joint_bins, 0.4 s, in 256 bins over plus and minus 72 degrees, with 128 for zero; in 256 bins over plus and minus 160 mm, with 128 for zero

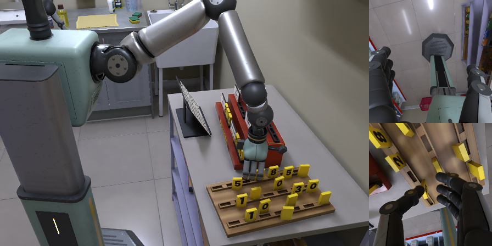R joints -18 127 -109 108 35 20 -86, -39 -672 128, 0 0 -100, -100 6 0, 20, tips 0 -20 145, 23 18 147, 0 18 147, -23 18 147. L joints 156 33 -116 121 -75 53 -97, 381 151 433, 0 0 -100, 0 -100 0, 126, tips 0 76 145, 23 -74 147, 0 -74 147, -23 -74 147. Torso joints 795. Base. Camera -849 -524 890, 82 8 -57, 9 -100 0

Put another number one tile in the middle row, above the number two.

126 117 115 129 141 118 83 40 128 128 128 128 128 128 128 128 128 128 128 128 128 128 128 128 128 128 128 255 128 128 128 128 128 128 128 128 128 128 128 128 128 128 128 128
